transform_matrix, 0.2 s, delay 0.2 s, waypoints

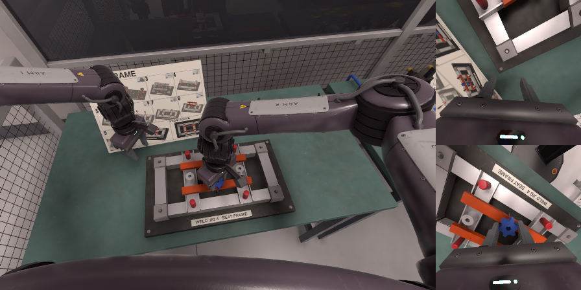R 405 19 94, 0 0 -100, -76 65 0, 40. L 507 290 101, 0 0 -100, -94 33 0, 53. Base. Head 3 56. Camera 128 5 709, 56 2 -83, 4 -100 0
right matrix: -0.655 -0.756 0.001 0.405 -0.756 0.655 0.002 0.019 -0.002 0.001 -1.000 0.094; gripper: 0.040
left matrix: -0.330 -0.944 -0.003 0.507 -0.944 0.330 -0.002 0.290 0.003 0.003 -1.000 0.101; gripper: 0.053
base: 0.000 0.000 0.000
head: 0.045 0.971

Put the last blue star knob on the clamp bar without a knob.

right matrix: -0.921 -0.389 -0.009 0.405 -0.389 0.921 0.000 0.018 0.008 0.004 -1.000 0.092; gripper: 0.053
left matrix: -0.328 -0.945 -0.004 0.508 -0.945 0.328 0.004 0.291 -0.002 0.005 -1.000 0.101
head: 0.036 0.972
